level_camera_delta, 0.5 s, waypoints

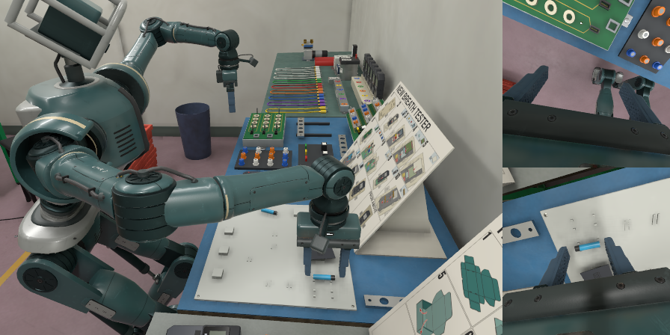R 121 529 530, 0 100 0, -99 0 12, 55. L -86 421 1221, 0 100 0, 6 0 -100, 110. Base. Camera 567, -2 49 87, 100 5 0

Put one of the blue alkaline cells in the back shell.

R502517510 L500500500 B500500500
